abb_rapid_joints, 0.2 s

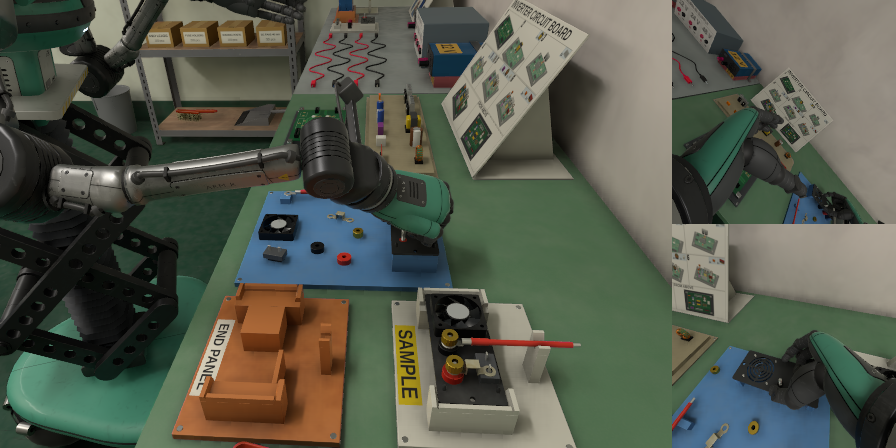R joints 10 42 13 84 68 -55 10, 541 -437 45, 19 53 -82, 94 -34 0, 27, tips 16 18 124, 15 76 125, 6 44 69, -10 41 62, -21 40 56. L joints 4 15 -23 144 6 -58 97, 447 10 267, 41 -89 -21, -88 -45 13, 96, tips 15 12 123, 21 -106 124, 4 -106 125, -13 -107 122, -28 -104 102. Torso joints 235. Camera 301 -926 399, 21 80 -56, 96 -27 -3
T_ROB_R: MoveAbsJ [10.1,41.9,13.1,84.0,68.5,-55.2,10.1], vmax, fine, tool0;
T_ROB_R: g_MoveTo 26.8;
T_ROB_R: Set_thumb [15.9,18.1,123.9];
T_ROB_R: Set_index [15.4,76.0,124.9];
T_ROB_R: Set_middle [6.2,43.9,69.2];
T_ROB_R: Set_ring [-9.7,40.9,61.6];
T_ROB_R: Set_little [-21.1,40.1,55.6];
T_ROB_L: MoveAbsJ [3.7,14.7,-23.3,143.6,5.9,-57.9,96.5], vmax, fine, tool0;
T_ROB_L: g_MoveTo 96.0;
T_ROB_L: Set_thumb [15.0,11.9,123.1];
T_ROB_L: Set_index [21.1,-105.6,124.2];
T_ROB_L: Set_middle [4.0,-106.2,125.3];
T_ROB_L: Set_ring [-12.6,-106.9,121.5];
T_ROB_L: Set_little [-28.1,-104.4,102.2];
Set_torso [234.6];

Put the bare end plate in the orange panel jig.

T_ROB_R: MoveAbsJ [10.0,42.2,13.4,84.5,68.5,-55.6,10.5], vmax, fine, tool0;
T_ROB_R: g_MoveTo 11.9;
T_ROB_R: Set_thumb [16.0,28.6,123.0];
T_ROB_R: Set_index [16.4,65.5,123.9];
T_ROB_R: Set_middle [6.2,43.9,67.2];
T_ROB_R: Set_ring [-9.8,41.6,60.2];
T_ROB_R: Set_little [-20.6,40.2,55.4];
